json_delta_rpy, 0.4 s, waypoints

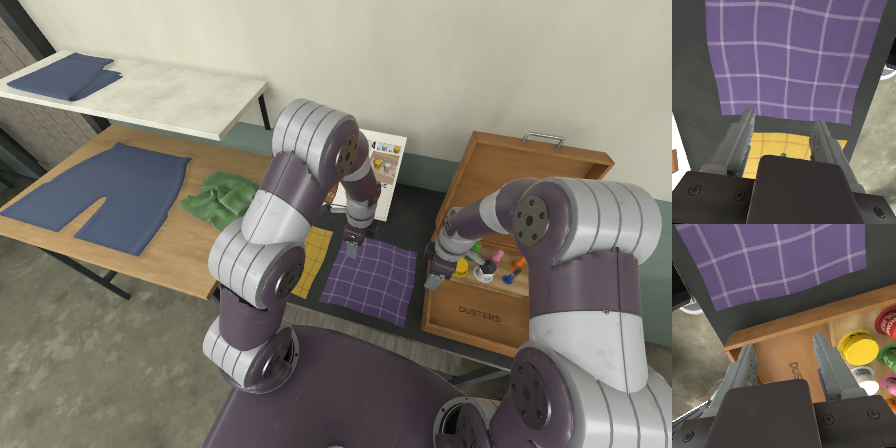R 404 -103 142, -1 -1 -100, 100 -5 -1, 60. L 417 118 144, -1 0 -100, -100 5 1, 60. Base. Head 21 54. Camera 12 28 803, 55 21 -81, 36 -93 0

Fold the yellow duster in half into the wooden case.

{"right": {"position": {"x": -0.3, "y": -0.2, "z": 0.1}, "rotation": {"roll": 0.1, "pitch": -0.1, "yaw": 0.0}}, "left": {"position": {"x": -0.2, "y": -0.2, "z": 0.1}, "rotation": {"roll": 0.1, "pitch": 0.0, "yaw": 0.0}}, "base": {"forward": -2.1, "left": 12.7, "turn_left": 3.6}}
